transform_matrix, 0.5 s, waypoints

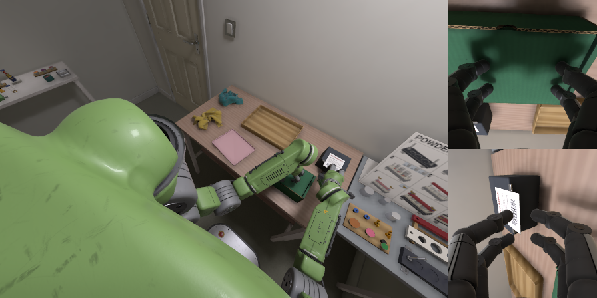R 658 -135 96, 83 -1 -56, -56 1 -83, 22, tips 19 -19 146, 18 19 146, -18 19 146, -18 -19 146. L 524 31 94, 25 0 -97, -2 100 -1, 83, tips 18 50 146, 18 -49 146, -18 -49 147, -18 50 147. Base. Camera 85 47 761, 42 37 -83, 66 -75 0
right matrix: -0.009 -0.561 0.827 0.658 -1.000 0.006 -0.007 -0.135 -0.001 -0.827 -0.562 0.096; gripper: 0.022; thumb: 0.019 -0.019 0.146; index: 0.018 0.019 0.146; middle: -0.018 0.019 0.146; ring: -0.018 -0.019 0.146
left matrix: -0.968 -0.024 0.248 0.524 -0.025 1.000 -0.001 0.031 -0.248 -0.007 -0.969 0.094; gripper: 0.083; thumb: 0.018 0.050 0.146; index: 0.018 -0.049 0.146; middle: -0.018 -0.049 0.147; ring: -0.018 0.050 0.147
base: 0.000 0.000 0.000

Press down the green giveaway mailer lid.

right matrix: -0.011 -0.560 0.828 0.660 -1.000 0.011 -0.006 -0.136 -0.005 -0.828 -0.560 0.093; gripper: 0.017; thumb: 0.019 -0.016 0.147; index: 0.018 0.016 0.147; middle: -0.018 0.016 0.147; ring: -0.018 -0.016 0.146
left matrix: -0.969 -0.024 0.247 0.524 -0.023 1.000 0.006 0.050 -0.247 0.000 -0.969 0.127; gripper: 0.084; thumb: 0.018 0.050 0.147; index: 0.018 -0.050 0.147; middle: -0.018 -0.050 0.147
